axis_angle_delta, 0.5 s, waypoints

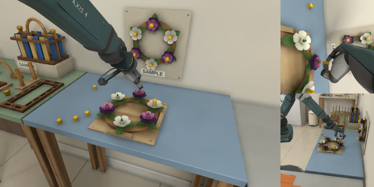R 587 -311 80, 7 -56 -83, 99 13 0, 3, tips 18 33 106, 18 59 108, 6 44 64. Base. Camera -1 -280 407, 85 -4 -52, -4 -100 2

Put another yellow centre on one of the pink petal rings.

position: 0.0 0.2 -1.3; rotation: -0.17 -0.05 0.98 0.5; gripper: 0.0; thumb: 0.0 0.2 -0.1; index: 0.0 -0.4 -0.2; middle: 0.0 0.0 0.0
base: 0.0 0.0 0.0
